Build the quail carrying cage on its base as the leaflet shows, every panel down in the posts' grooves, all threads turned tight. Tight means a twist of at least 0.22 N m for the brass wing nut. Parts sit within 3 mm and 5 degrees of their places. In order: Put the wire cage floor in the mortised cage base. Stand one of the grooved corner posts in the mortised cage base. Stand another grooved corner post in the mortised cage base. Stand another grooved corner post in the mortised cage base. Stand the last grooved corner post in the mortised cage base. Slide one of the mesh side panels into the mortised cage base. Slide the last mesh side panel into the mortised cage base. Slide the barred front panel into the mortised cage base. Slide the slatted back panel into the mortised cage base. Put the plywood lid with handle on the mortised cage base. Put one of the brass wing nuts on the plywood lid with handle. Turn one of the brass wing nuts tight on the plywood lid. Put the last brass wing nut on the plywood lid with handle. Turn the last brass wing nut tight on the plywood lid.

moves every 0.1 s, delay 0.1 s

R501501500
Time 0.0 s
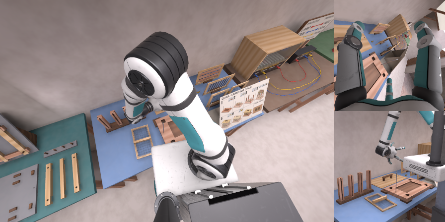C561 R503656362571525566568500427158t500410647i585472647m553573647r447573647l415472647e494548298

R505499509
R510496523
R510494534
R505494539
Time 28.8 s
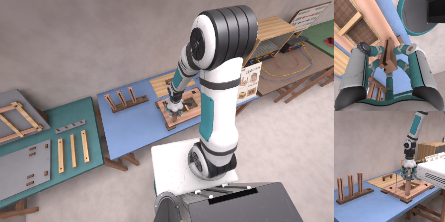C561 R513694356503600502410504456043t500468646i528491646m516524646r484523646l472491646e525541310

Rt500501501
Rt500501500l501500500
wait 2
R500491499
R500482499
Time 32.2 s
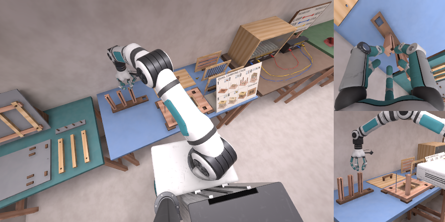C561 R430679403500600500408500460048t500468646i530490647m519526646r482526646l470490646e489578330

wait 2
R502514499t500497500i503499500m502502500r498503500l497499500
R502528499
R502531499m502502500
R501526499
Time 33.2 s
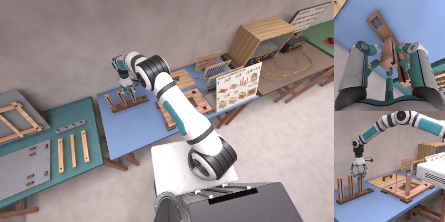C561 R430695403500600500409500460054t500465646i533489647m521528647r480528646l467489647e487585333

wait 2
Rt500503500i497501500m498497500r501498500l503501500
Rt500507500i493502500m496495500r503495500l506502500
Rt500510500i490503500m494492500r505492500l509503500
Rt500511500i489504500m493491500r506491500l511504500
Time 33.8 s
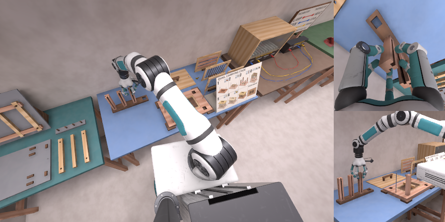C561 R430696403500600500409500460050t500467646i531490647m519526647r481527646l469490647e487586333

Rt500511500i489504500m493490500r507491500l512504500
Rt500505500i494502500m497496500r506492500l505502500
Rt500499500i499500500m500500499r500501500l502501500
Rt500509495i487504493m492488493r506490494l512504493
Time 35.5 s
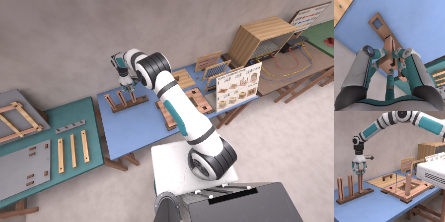C561 R432689403501600501407501462023t500477647i518496645m507516644r492517644l480494646e489581331

R547487494500522500500m497474486r503476487l530511478
R551487492499525500500
R554489492499526500500i470503480m499474486r502475487l531511477
R555490493500525500500
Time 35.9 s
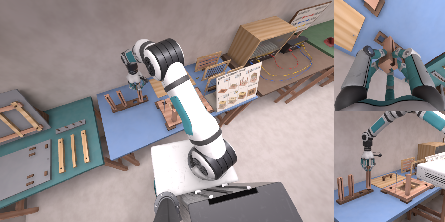C561 R450683400500600500400500494024t500477647i518496645m507516645r492517644l480494646e499567328

R554490493500525499500m499474487r501475487
R554491493500526499500
R554492493500526500500t500526484i470503480m500475487r499475488
R554492493499525500500
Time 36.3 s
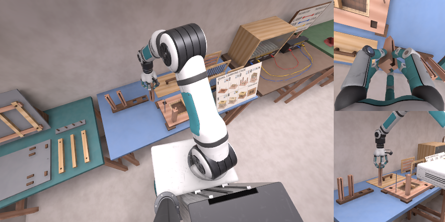C561 R474678397500600500406500533024t500477647i518496645m508516645r492516644l480495646e511555324

R554492494499525499500
R554494494500525499500m501475488r498475488
R554495494500525500500
R555497494500525500500m502475488r497475488l532509476
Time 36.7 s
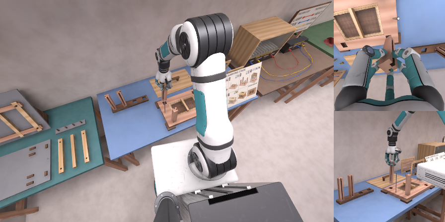C561 R498675395500600500426500567024t500477647i518496645m508516645r492516644l480495646e522548320

R555499494500524499500
R554501494499521499500i470502480m503475489r497476489
R554503494499515499500
R554505494
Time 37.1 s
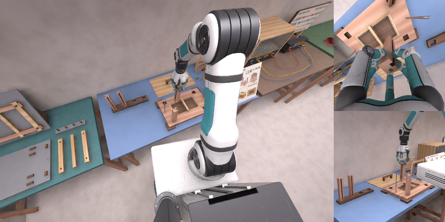C561 R522674392499600500455500589024t500476647i518496646m508516645r491516644l480495646e532544317

R554506493
R554507492
R553507493t500527483i469502480m503476489
R553508492
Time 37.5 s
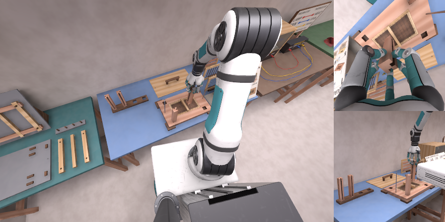C561 R546676389500600500460500591024t500476647i518495646m509515645r491516644l481495646e542544316

R551509492i469501480r496477490l533508476
R548508493
R540507495
R528505496i469501479m503477489r496478490
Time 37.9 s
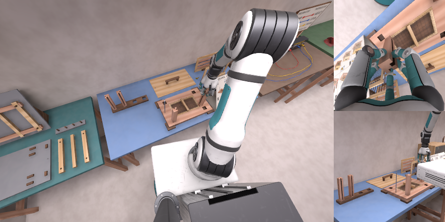C561 R566680386500600500460500591024t500476647i518495646m509515645r491516644l481494646e551545317

R515503497
R506501498
Rt500528482i469500479m503478490r496478491l533507476
R500501500
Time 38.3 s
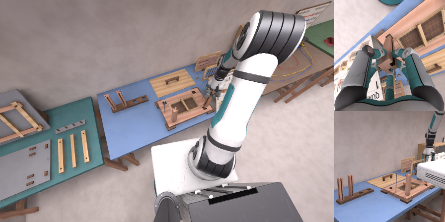C561 R577681385500600500459500591024t500476647i518495646m509515645r492516644l481494646e555546317

hold
hold
R500500499
hold
Ri469499479m504479491r496479491l533506476
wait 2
R499501499
hold
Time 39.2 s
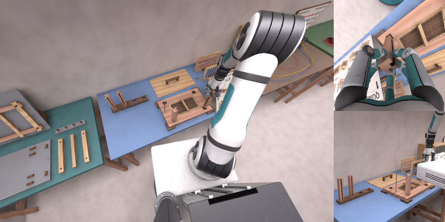C561 R577681385500600500459501591024t500476647i519495646m509515645r492516644l481494646e555546317

hold
Rr495480491l533505476
hold
R500502500500501500500
R500508499500503500500t500529481i469500479r495480492l532504477
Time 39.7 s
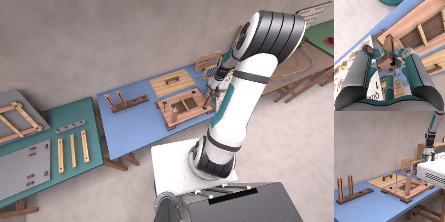C561 R577682385500600500460501592024t500476647i519495646m509515645r491516644l481494646e554546317

R500515498500504500500
R500516498
R500512499
R500509499
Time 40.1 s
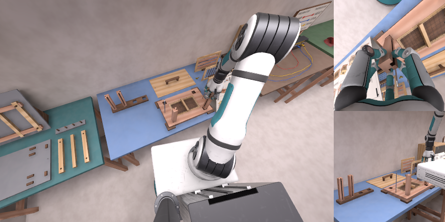C561 R577687384500600499463501593024t500476647i519495646m509515645r491516644l481494646e555548320

R500508499
R500505499
hold
hold
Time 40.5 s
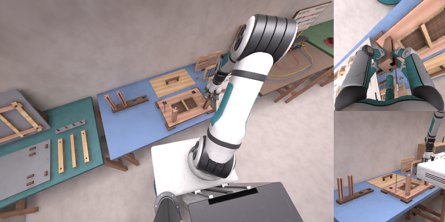C561 R577690384500600499463501593024t500476647i519495646m509515645r491516644l481494646e556550322

R500506501i469500480m504480492r495481493l532503478
R500511502499500500500
R500511501
R500508500
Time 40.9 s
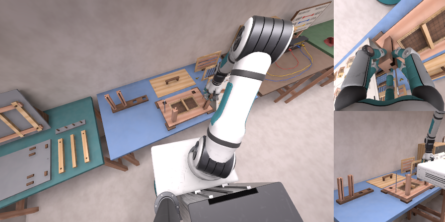C561 R577692385500600499463501593024t500476647i519495646m509515645r491516644l481494646e556552324

hold
R500502499l533502478
hold
R500501499
Rt500523487i477504486m499486494r499487495l526502484
Rt500508496i491500496m500495498r499496498l509501495
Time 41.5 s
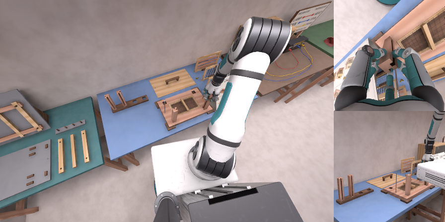C561 R577694385500600498463501593024t500476647i519495646m509515645r491516645l481493646e557553325

Rt500499500i500499500m501500500r499500500l500500501
Ri500499500m501500500r499500500l500499500
Ri500499500m502500500r499500500l500499500
Rt500500499i500500499m502500500r499500500l500500499
Rt500498499i502499499m503502500r497502500l498499499
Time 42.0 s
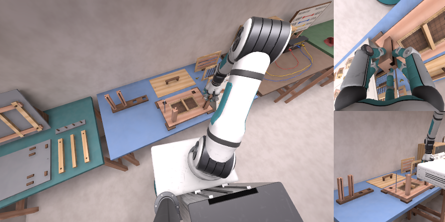C561 R577694385500600498463502593028t500473647i521495647m509517646r491517645l478493647e557553325

Rt500494499i508497499m507508500r493507500l493497499
Rt500492500i511495500m509509501r490509502l490496500
Rt500495501i509496501m507507501r493507502l492497501
Rt500499500i504498501l496499501
